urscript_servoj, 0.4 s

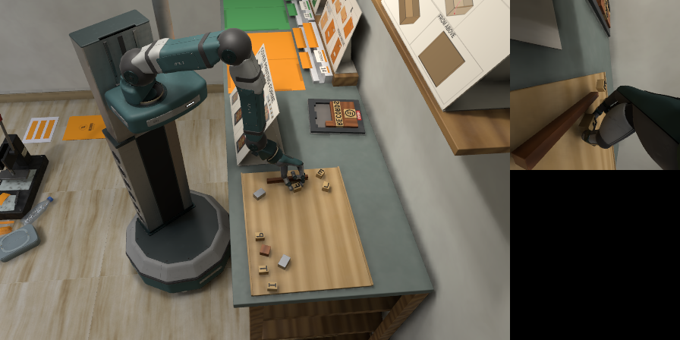R joints -34 62 114 -45 -49, 513 289 29, 55 -18 -82, 32 95 0, 14, tips 14 27 125, 15 68 125, 7 44 66. Torso joints 786. Base. Camera 1075 -388 1172, -48 41 -77, 65 76 0
servoj([-0.5975, 1.0740, 1.9880, -0.7849, -0.8621])
rq_move(219)
set_thumb([0.014, 0.027, 0.125])
set_index([0.015, 0.068, 0.125])
set_middle([0.007, 0.044, 0.066])
set_torso([0.786])
set_base([0.000, 0.000, 0.0000])

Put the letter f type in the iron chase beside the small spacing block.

servoj([-0.5720, 1.0317, 1.9216, -0.5289, -0.4920])
rq_move(255)
set_thumb([0.015, 0.033, 0.124])
set_index([0.016, 0.063, 0.124])
set_base([0.000, 0.000, -0.0003])
